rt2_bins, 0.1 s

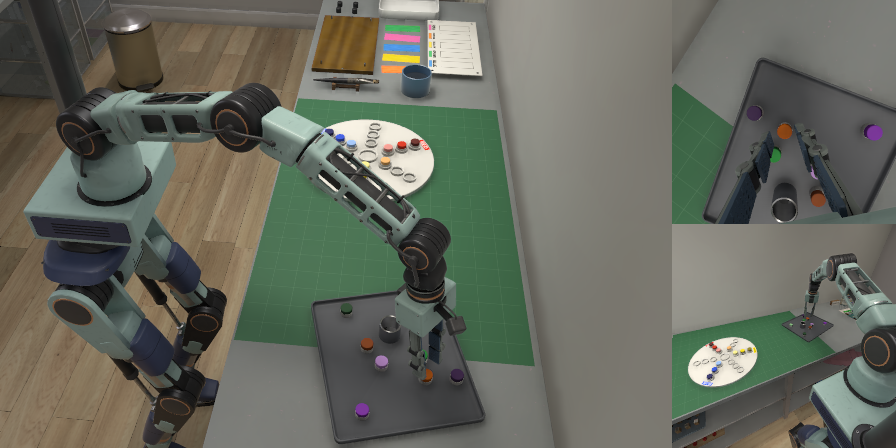R 689 -267 887, 12 -8 -99, -62 -79 -1, 35. Base. Camera 585 -940 1867, -7 72 -69, 99 10 0

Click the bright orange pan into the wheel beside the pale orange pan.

0 128 128 128 128 128 128 189 128 128 128
